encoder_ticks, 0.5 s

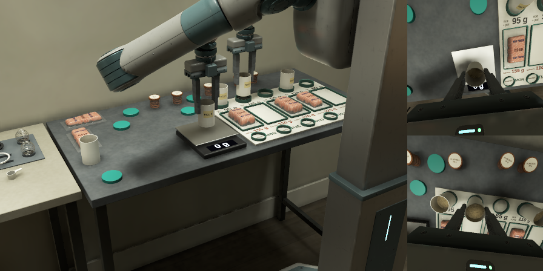R joints 78 18 -105 88 -101 72 -106, 603 -45 96, 0 0 -100, 0 -100 0, 54. L joints 43 49 -67 131 58 -98 74, 411 227 115, 0 0 -100, 0 -100 0, 54. Torso joints 894. Base. Camera -828 911 761, 78 -42 -47, -48 -88 -1
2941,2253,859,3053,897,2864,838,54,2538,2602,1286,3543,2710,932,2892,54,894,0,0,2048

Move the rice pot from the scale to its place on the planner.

2922,2244,840,3028,885,2837,831,46,2515,2600,1274,3519,2679,959,2875,76,895,0,0,2048
